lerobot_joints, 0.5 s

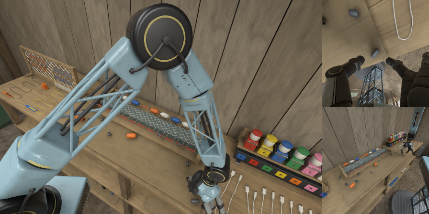R joints 57 44 -22 117 40 28 37, 222 -547 79, 4 2 -100, -83 -55 -4, 60, tips 0 -43 176, 30 124 157, 0 40 178, -30 125 156. Torso joints 602. Base. Camera -111 -324 878, 76 -4 -65, 1 -100 7
{"j1.pos": 56.6, "j2.pos": 43.9, "j3.pos": -22.0, "j4.pos": 116.9, "j5.pos": 39.8, "j6.pos": 27.9, "j7.pos": 36.9, "grip.pos": 39, "thumb_x.pos": 0.0, "thumb_y.pos": -42.8, "thumb_z.pos": 175.7, "index_x.pos": 30.3, "index_y.pos": 124.0, "index_z.pos": 157.4, "middle_x.pos": 0.0, "middle_y.pos": 40.4, "middle_z.pos": 178.1, "ring_x.pos": -30.3, "ring_y.pos": 125.1, "ring_z.pos": 156.4, "t1.pos": 602.4, "forward.pos": 0.0, "left.pos": 0.0, "turn_left.pos": 0.0}

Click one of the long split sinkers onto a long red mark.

{"j1.pos": 56.7, "j2.pos": 44.1, "j3.pos": -21.9, "j4.pos": 117.0, "j5.pos": 40.1, "j6.pos": 27.4, "j7.pos": 36.9, "grip.pos": 39, "thumb_x.pos": 0.0, "thumb_y.pos": -42.8, "thumb_z.pos": 175.9, "index_x.pos": 30.3, "index_y.pos": 123.6, "index_z.pos": 157.6, "middle_x.pos": 0.0, "middle_y.pos": 40.0, "middle_z.pos": 178.1, "ring_x.pos": -30.3, "ring_y.pos": 125.9, "ring_z.pos": 156.1, "t1.pos": 602.5, "forward.pos": 0.0, "left.pos": 0.0, "turn_left.pos": 0.0}
